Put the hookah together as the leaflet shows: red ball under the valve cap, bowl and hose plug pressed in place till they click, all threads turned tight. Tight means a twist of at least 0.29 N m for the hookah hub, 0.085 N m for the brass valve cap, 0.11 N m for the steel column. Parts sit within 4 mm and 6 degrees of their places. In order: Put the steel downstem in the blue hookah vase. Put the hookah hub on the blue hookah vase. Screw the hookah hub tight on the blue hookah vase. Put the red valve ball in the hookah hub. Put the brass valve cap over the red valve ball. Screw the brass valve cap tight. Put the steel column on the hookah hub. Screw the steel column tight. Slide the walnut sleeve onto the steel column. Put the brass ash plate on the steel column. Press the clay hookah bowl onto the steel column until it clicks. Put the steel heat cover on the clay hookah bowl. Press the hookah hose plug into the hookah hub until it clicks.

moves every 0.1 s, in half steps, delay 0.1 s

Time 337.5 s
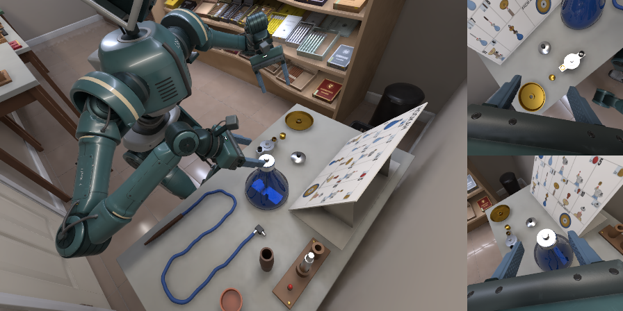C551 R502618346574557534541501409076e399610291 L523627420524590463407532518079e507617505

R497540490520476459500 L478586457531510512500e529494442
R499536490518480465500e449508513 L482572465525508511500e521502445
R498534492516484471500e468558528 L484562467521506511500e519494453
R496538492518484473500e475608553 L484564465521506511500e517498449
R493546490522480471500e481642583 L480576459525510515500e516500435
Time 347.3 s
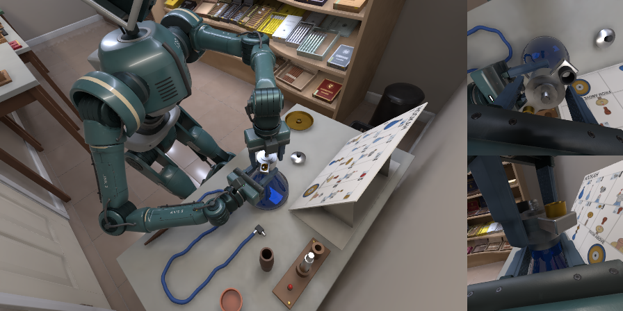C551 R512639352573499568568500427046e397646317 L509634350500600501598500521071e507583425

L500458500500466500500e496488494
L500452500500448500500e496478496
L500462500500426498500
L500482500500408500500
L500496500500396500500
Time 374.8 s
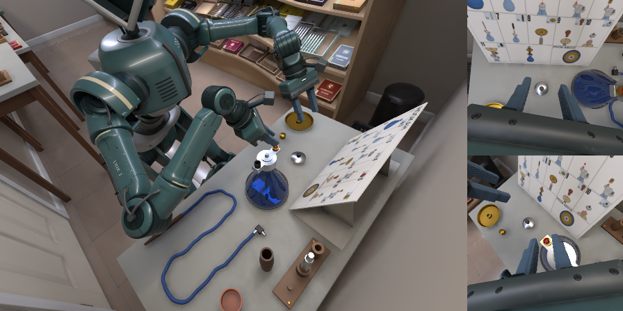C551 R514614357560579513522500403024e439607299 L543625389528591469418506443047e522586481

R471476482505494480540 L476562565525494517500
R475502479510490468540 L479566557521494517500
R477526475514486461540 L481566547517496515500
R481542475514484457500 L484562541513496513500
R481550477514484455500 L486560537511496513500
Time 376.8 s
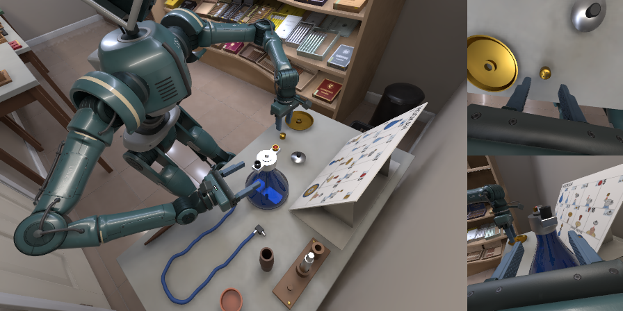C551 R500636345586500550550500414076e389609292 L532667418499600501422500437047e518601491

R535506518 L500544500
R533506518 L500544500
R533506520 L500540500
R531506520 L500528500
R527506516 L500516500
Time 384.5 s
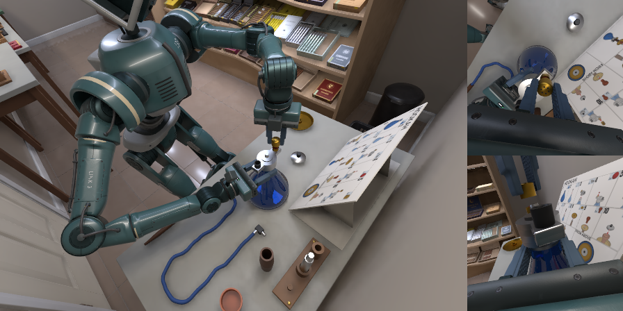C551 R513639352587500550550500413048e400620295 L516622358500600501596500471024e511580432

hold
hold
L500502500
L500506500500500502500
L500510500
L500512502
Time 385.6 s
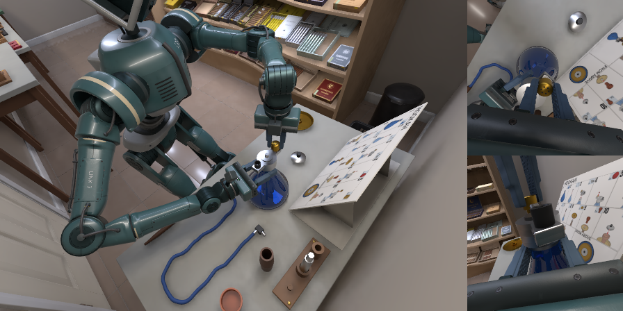C551 R513639352586500550550500414048e400619295 L516627358500600500596500471024e512583433

hold
L500504502502516500500
L500504502502536500500
L500504502500564500500
L500504500500592500500
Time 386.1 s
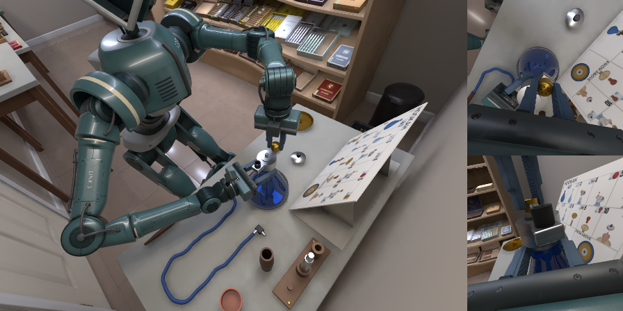C551 R513639352587500550550500413048e400619295 L516627358500600501589500454024e512583433

L500504500502608500500
L500504500500612500500
L500504500500614500500
L500504500500616500500
L500504500500616500500
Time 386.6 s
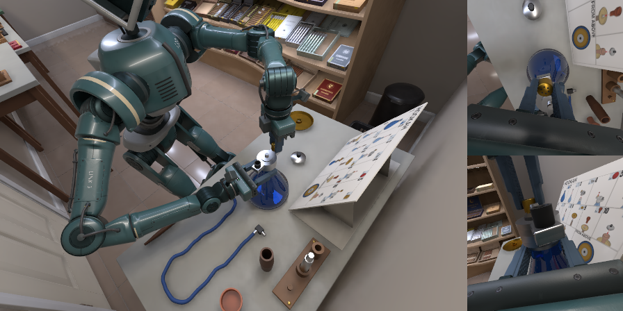C551 R513639352587500550550500413048e400620295 L516627358500600501510501401024e512582432

L500504500500616500500
L500504500500616500500
L500504500500616500500
L500504500500616500500
L500504500500616500500
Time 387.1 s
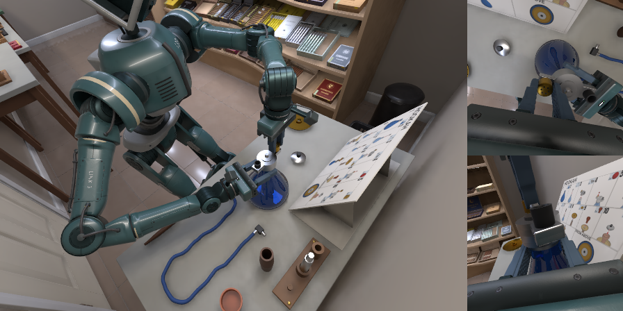C551 R513639352587500550550500413048e400620295 L516627358500600501418500443024e512581432

L500504500500616500500
L500504500500616500500
L500504500500616500500
L500504500500616502500
L500504500500616502500
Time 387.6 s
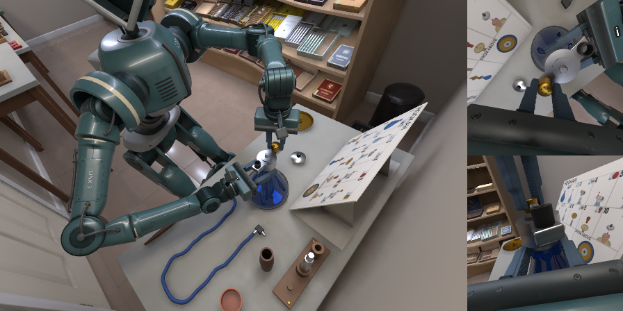C551 R513639352587500550550500413048e400620295 L516627358500600501411499545024e512581432

L500504502500614500500
L500504502500614500500
L500504502500616500500
L500504502500616500500
L500504502500616500500
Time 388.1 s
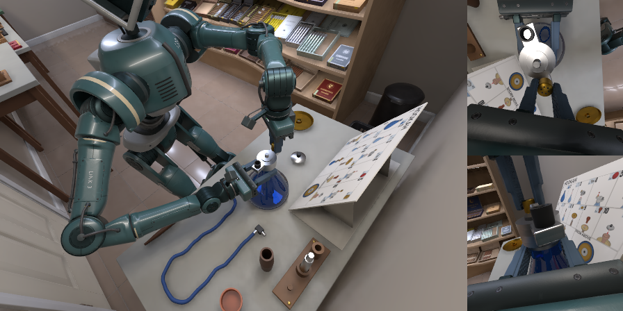C551 R513639352587500550550500413048e400620295 L516627358500600501496499600024e512580433

L500504502500616500500
L500504502500616502500
L500504502500612502500
L500504502500604500500
L500504502500578500500
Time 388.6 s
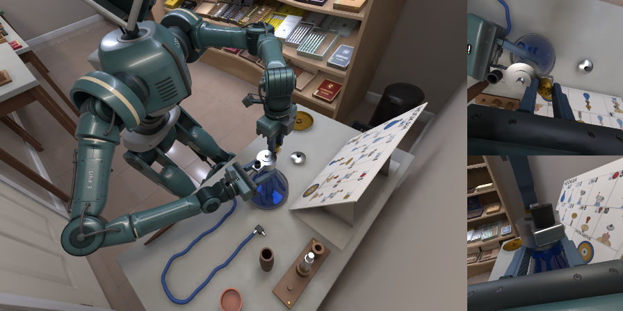C551 R513639352587500550550500413048e400620295 L516627358500600501584500554024e512580433

L500504502500552500500
L500504502500526500500
L500504502500508500516
hold
hold
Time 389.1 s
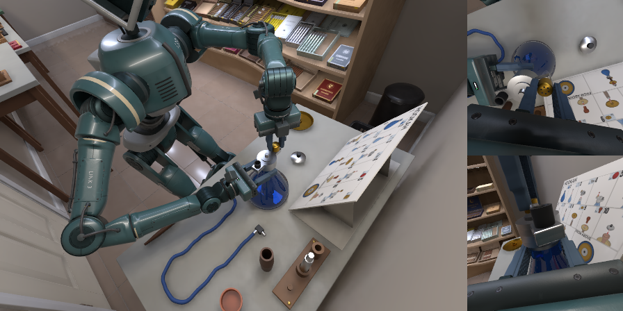C551 R513639352587500550550500413048e400620295 L516628359500600501597500524034e512580433

hold
L500498498500498500500
L500498500500486500500
L500500500500468500500
L500500500500440500500e500508500
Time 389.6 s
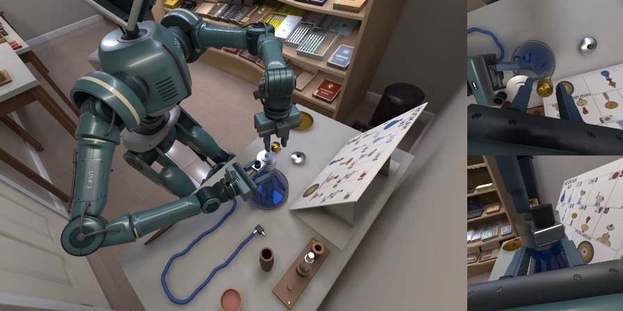C551 R513639352587500550550500413048e400620295 L516628359500600501595500531040e512580433

L500500500500414500500
L500502500500398500500
L500500500500390500500
L500500500500388500500
L500500500500390500500
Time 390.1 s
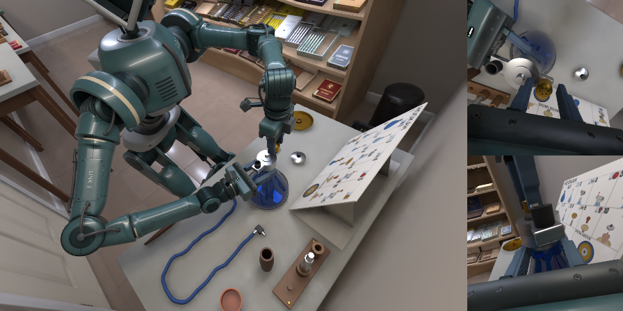C551 R513639352587500550550500413048e400619295 L516628359500600501538499593040e512581433

L500500500500390500500
L500500500500390500500
L500500500500388500500
L500500500500388500500
L500500498500390500500
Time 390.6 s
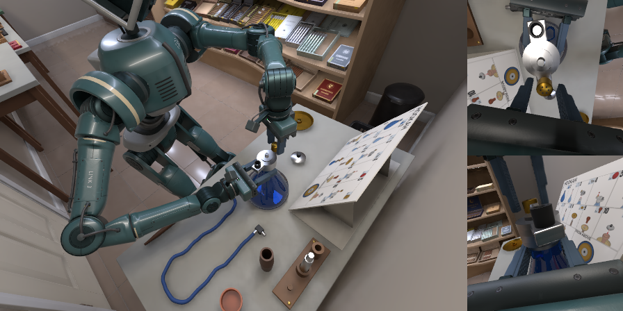C551 R513639352587500550550500413048e400619295 L516628359500600501440499580040e512581433

L500500498500390500500
L500500500500390500500
L500500502500390500500
L500500500500392500500
L500500500500402500500e500508500
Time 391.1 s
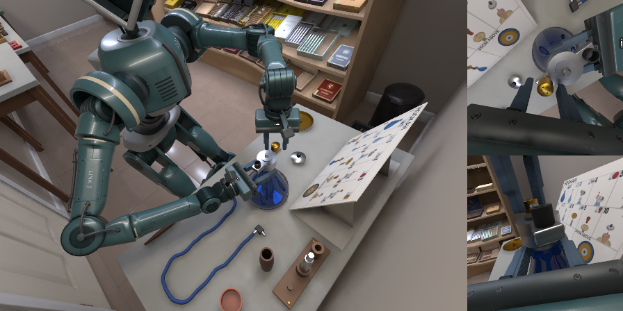C551 R513639352587500550550500413048e400619295 L516628358500600501400500490040e512581433

L500500500500426500500
L500500500500454500500
L500500500500476500500
L500500500500492500460
hold
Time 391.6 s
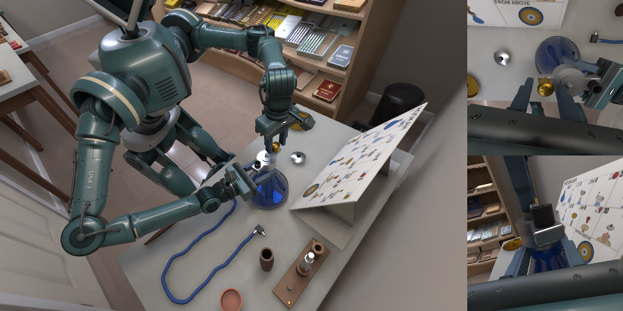C551 R513639352587500550550500413048e400619295 L516628358499600501417500444040e512582433

hold
hold
hold
hold
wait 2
L500500500500516500500
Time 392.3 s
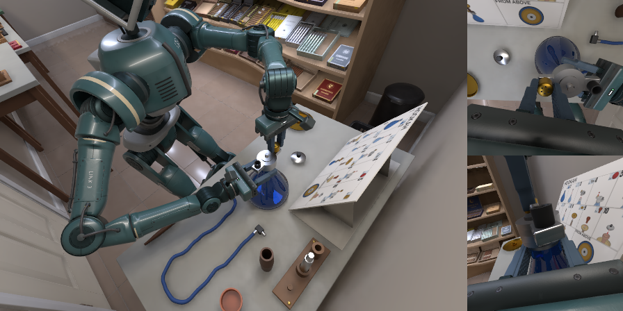C551 R513639352587500550550500413048e400620295 L516628358499600501417500444024e512582433

L500500500500534500500
L500500500500562500500
L500500500500586500500
L500500500500602500500
L500500500500608500500
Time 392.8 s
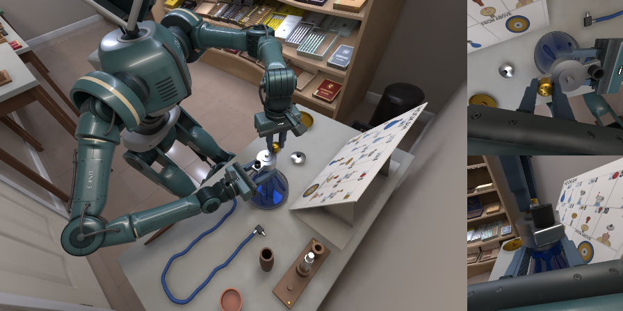C551 R513639352587500550550500413048e400620295 L516628358499600501400499494024e512582432

L500500500500612500500
L500500500498612500500
L500500500498610500500
L500500500500610500500
L500500500500610500500
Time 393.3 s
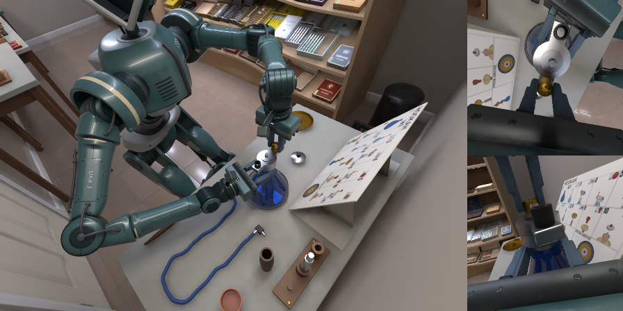C551 R513639352587500550550500413048e400619295 L516628358500600501443499582024e512581432

L498500500500610500500
L498500500500610500500
L498500502500612502500
L498500502500612502500
L498500502500610502500
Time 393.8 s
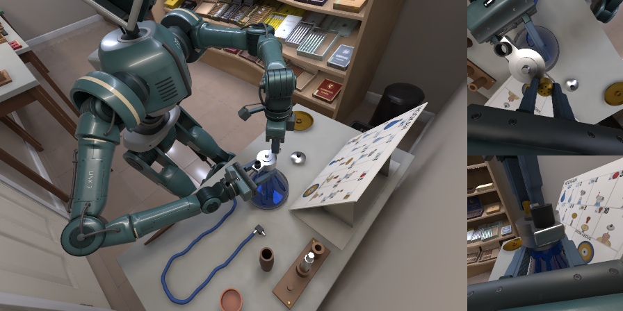C551 R513639352586500550550500414048e400619295 L516628358500600501542499591024e512581433

L500500502500606500500
L500500502500598502500
L500500502500574502500
L498500502500548500500
L500500502500522500500
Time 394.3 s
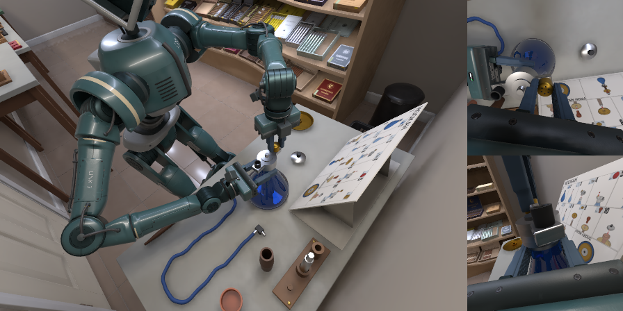C551 R513639352586500550550500414048e400619295 L516628358500600501595500530024e512580433

L500500502500508502516
hold
L500500500
L500500500500498500500
L500500500500496500500
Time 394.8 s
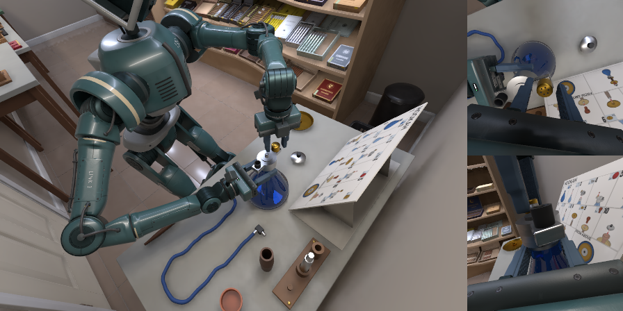C551 R513639352587500550550500413048e400619295 L516628358499600501597500523040e512581433

L500500500500484500500
L500500500500468500500
L500500500500440500500
L500500500500414500500e500506498
L500500500502398500500
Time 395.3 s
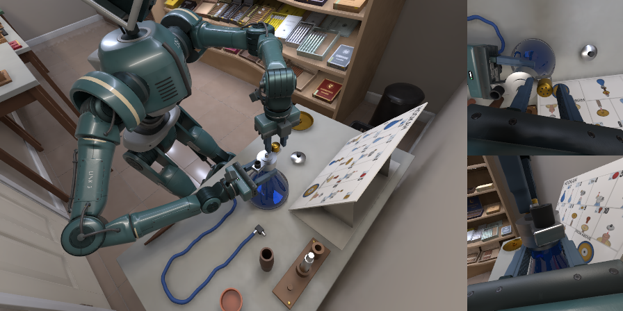C551 R513639352587500550550500413048e400620295 L516628358499600501584500555040e512581433

L500500500502390500500
L500500500500390500500
L500500500500390500500
L500500500500390500500
L500500500500388498500
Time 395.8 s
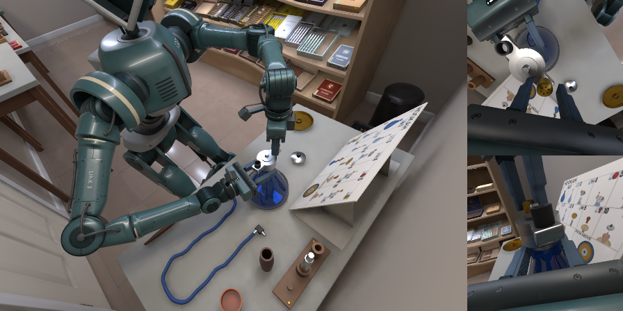C551 R513639352587500550550500413048e400620295 L516628358499600501498499600040e512581433

L500500500500388498500
L500500500500390500500
L500500500500390500500
L500500500500388500500
L500500500500388500500e500506500
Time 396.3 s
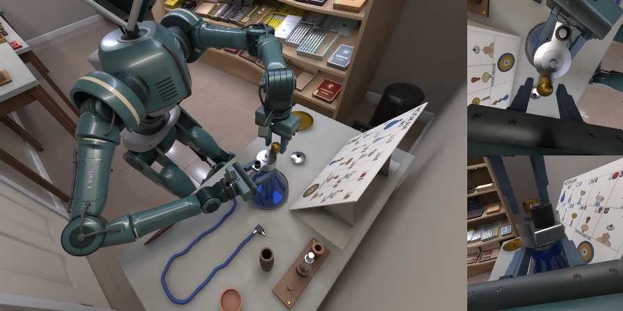C551 R513639352587500550550500413048e400620295 L516628358500600501413499549040e512581433

L500500500500392500500
L500502500500394500500
L500500500500402500500
L500500500500426500500
L500500500500452500500
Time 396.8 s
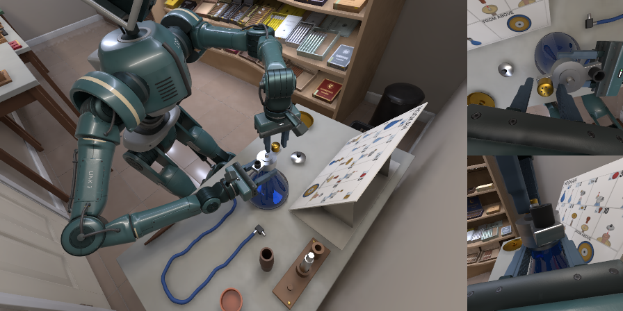C551 R513639352587500550550500413048e400620295 L516628358500600501409500458040e512582433

L500500500500476500500
L500500500500492500460
L500500500500500500500
hold
hold
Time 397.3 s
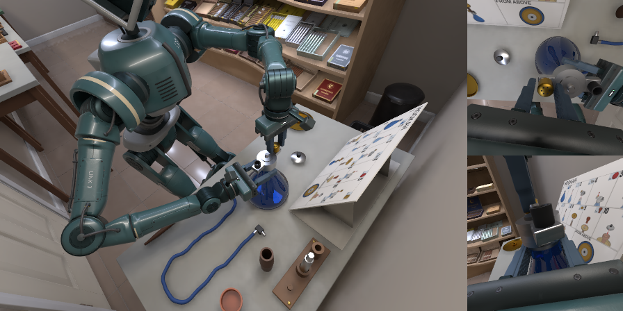C551 R513639352587500550550500413048e400620295 L516628358499600501417500444025e512582433

hold
hold
L500500500500502500500
L500500500500516500500
L500500500500534500500
